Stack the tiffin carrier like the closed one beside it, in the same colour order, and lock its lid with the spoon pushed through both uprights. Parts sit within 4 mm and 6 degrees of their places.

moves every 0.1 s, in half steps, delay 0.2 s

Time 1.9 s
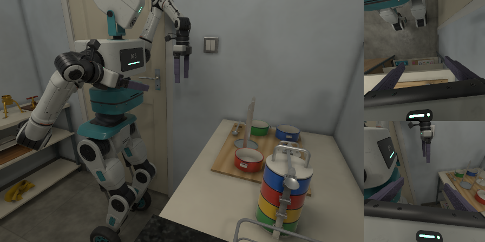C523 R455546454546533582582518446128e378583408 L501559527500600500533500594128e469460588

hold
B500500497
B500500490
B501500480
B502500470
L500500498 B502500461
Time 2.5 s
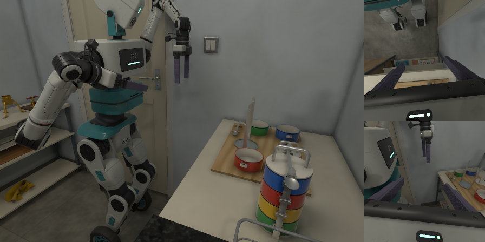C523 R453546453549533581581518444128e375583409 L501559524500600500536500593128e471460586

B502500453
R498500500 B503500445
B503500438
L500500498 B503500433
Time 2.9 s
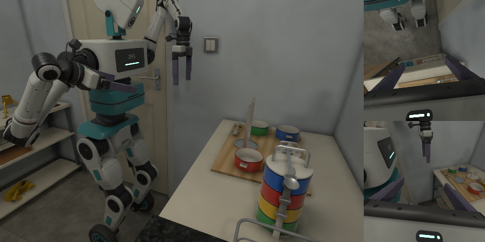C523 R444546446560533573572518433128e360583415 L501559511500600500548500587128e480460576

R498500500 B504500428
B504499424
B504499422
B504500421
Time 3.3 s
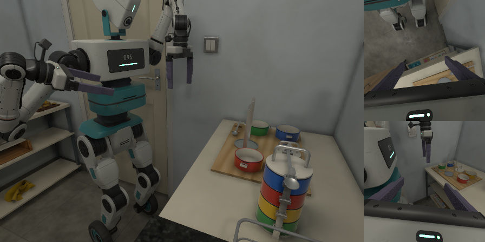C523 R427546440574533558556518419128e339583427 L498559490500600500566500575128e492460558

B504500421
B504500423
B504500426
B503500430
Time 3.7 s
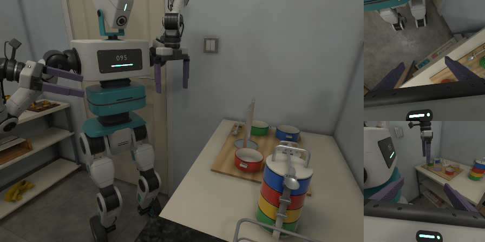C523 R408546437586533539534518408128e319583446 L489559468500600500582500557128e499460536

B503499435
B503499441
B503500448
B502500457
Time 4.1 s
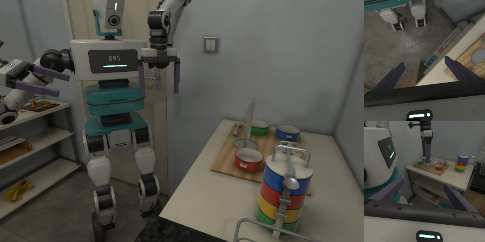C523 R392546438592533520515518403128e307583465 L477559453500600500592500539128e501460517

R502500500 L502500502 B502500466
B501500475
B501500484
R502500500 L502500500 B501500493
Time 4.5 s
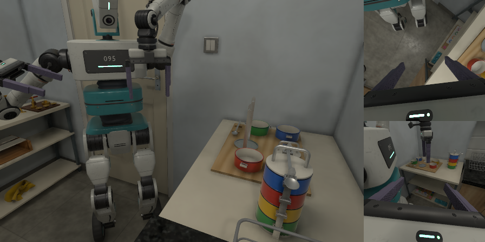C523 R383547440594533510504518402128e302583476 L470559445500600500596500528128e500460506

B506500499
B515500501
B526500500
B537500500
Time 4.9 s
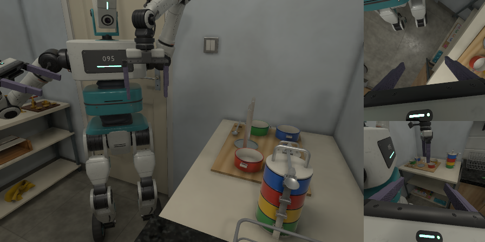C523 R383546438594533509503518402128e302583475 L470559442500600500596500527128e501460503

B546500500
B554500500
B560500499
B563500499
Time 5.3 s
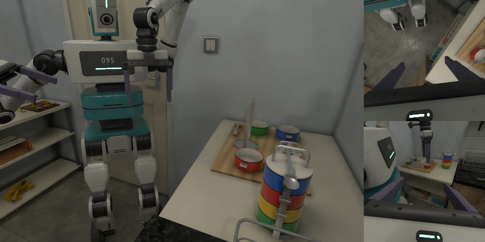C523 R389546419594533509503518402128e307583456 L475559423500600500596500527128e506460484

R500500498 B565500500
B565500500
B563500500
B560500500
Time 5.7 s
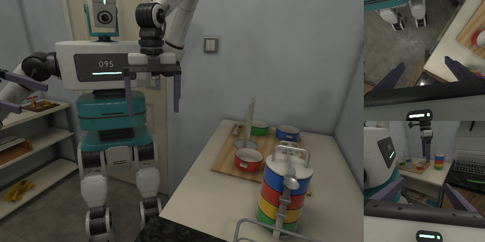C523 R396546391594533509503518402128e315583429 L483559395500600500596500527128e514460456

L500500502 B555500500
B547500500
B538500500
B529500500
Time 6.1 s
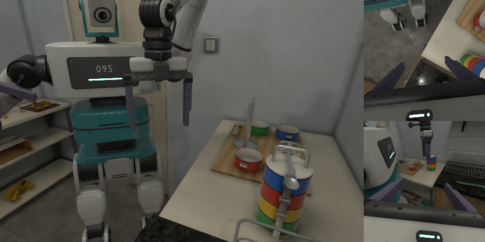C523 R403547367594533509503518402128e321583405 L489559371500600500596500527128e521460433

B519500500
hold
B501500504
B500500513
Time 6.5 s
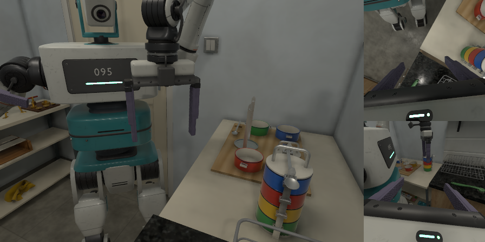C523 R405547358594533509503518402128e324583396 L492559363500600500596500527128e523460424

B501500523
L502502498 B502500533
R502500500 B503500542
B503500550
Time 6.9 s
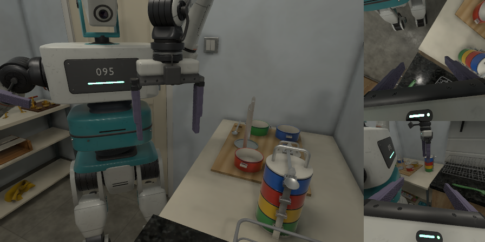C523 R410547357593533515509518402128e327583389 L497559367500600500594500533128e524460430

L502500500 B503500557
B503500564
R502500500 B504501570
B504501574
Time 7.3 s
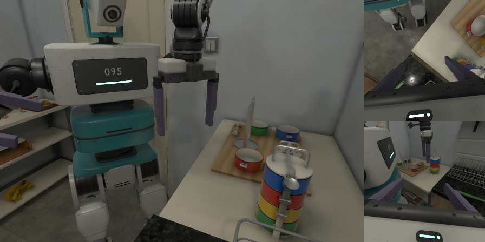C523 R425546353589533531526518405128e337583370 L508559377500600500587500549128e525460444

B504500576
B504500578
B504500579
B504500578
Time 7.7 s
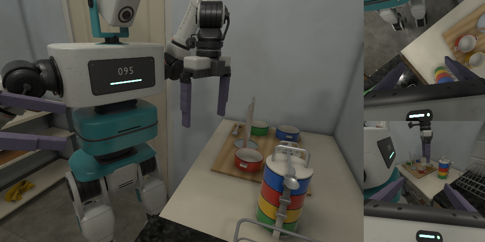C523 R446546351579533551548518414128e356582347 L521559394500600500573500568128e522460463

R500500500500500500500 B504500576
B503501573
B503501568
B503500562
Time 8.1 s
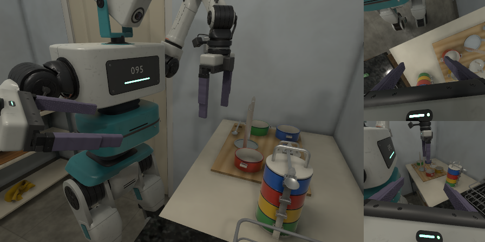C523 R467547354565533568567518428128e380582329 L530559414500600500555500583128e514460481

B503500556
B503500548
B502500539
B501500530
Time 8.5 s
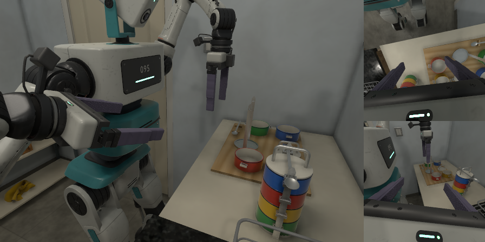C523 R481547360552533579578518440128e401582320 L533559430500600500540500592128e506460493

R498500498 B501500521
L498500498 B501500511
hold
R498500500 L500500498
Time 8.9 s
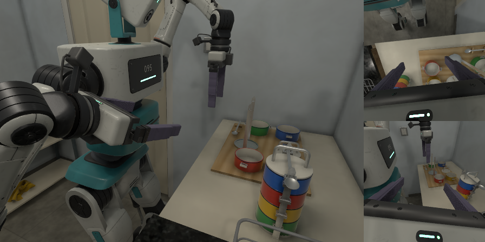C523 R487547363547533582582518446128e409582318 L533559436500600500534500594128e502460497

hold
hold
hold
L518502499499502494460e511506506
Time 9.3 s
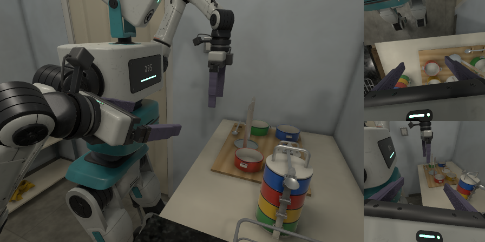C523 R486547363547533582582518446128e409583318 L533559435500600500534500594128e502460496

L543504499498504488460e524514512
L573506498497508479460e539522519
L598508496497510471500e549530524
L611506492493512466500e552536527
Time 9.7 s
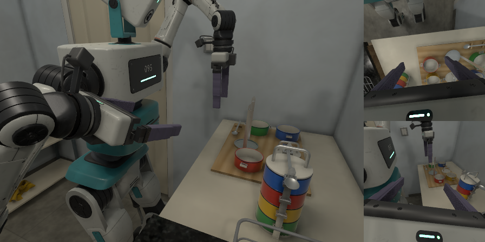C523 R486546363547533582582518446128e409583318 L542560435509600499537498593128e507463499

L615504491494514464460e550540529
L613500489494514464460e550546529
L612498486492514464472e550550529
L612496486492514464500e548554530
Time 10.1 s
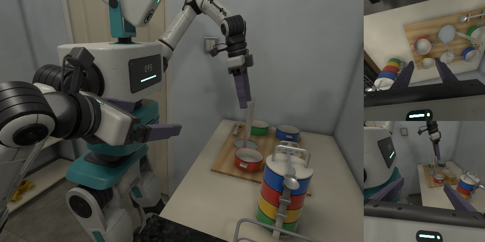C523 R486547363547533582582518446128e409583318 L567561433532594492545492589048e519473504

L608494488492514464500e547560532
L602492487492516464500e543568534
L598490486492518464500e539570533
L594490485492518464500e533570530
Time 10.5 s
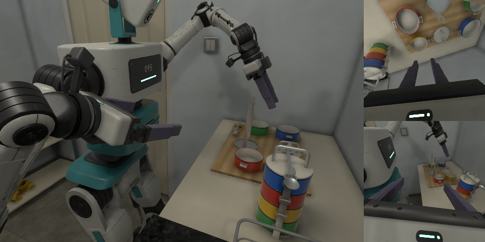C523 R486547363547533582582518446128e409583318 L590560429554582481552485584040e530486511

L589488489492516466500e524556524
L583488492493516466500
L578486493494518464500
L572488496494520464500
